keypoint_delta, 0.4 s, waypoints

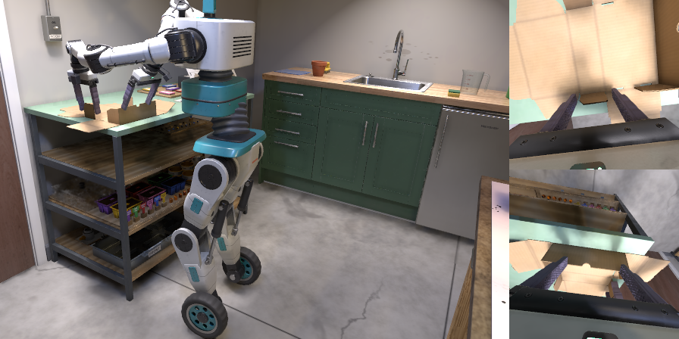R -486 377 1655, -42 88 24, -49 0 -87, 128. L -692 414 1664, 6 99 12, 87 0 -49, 86. Base. Camera 1307, 2 37 93, 100 -5 0

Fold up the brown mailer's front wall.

R498506502505501502501501494 L497501497501500500501500500 B500500500
